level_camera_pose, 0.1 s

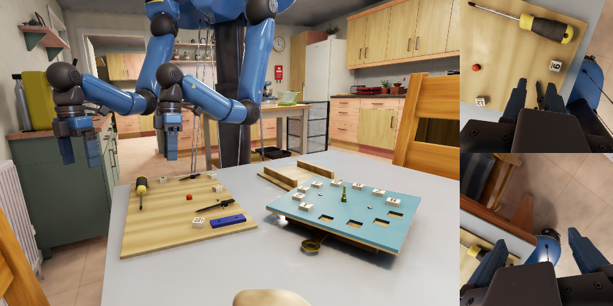R -420 164 651, 0 100 0, -91 0 42, 94. L -182 169 696, -8 99 -7, -41 3 91, 31. Base. Camera 267, -1 24 97, 100 5 0
R395541413500600500409500542094 L455542424492599493459503591031 B500500500

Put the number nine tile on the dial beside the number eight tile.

L447547428495600496461502592031
